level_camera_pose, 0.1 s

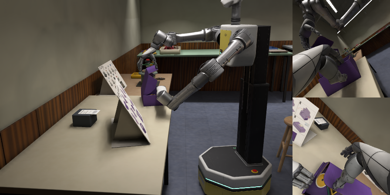R 6 341 1929, 10 100 1, -99 10 -9, 98, tips 9 -6 134, 25 108 136, 6 109 135, -11 109 131. L 94 533 1864, -6 68 73, 5 74 -67, 39, tips 14 -23 134, 24 -78 136, 7 -79 135, -11 -79 131. Base. Camera 1385, -1 28 96, 100 3 0
R501585732510600501401510491098t500500500i500500500m500500500r500500500 L524633716494568573505574433039t500500500i500500500m500500500r500500500 B500500500

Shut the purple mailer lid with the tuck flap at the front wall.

R508591733510599501401510491099t500499500 L524635716494569572506572431025i500501499m499521494
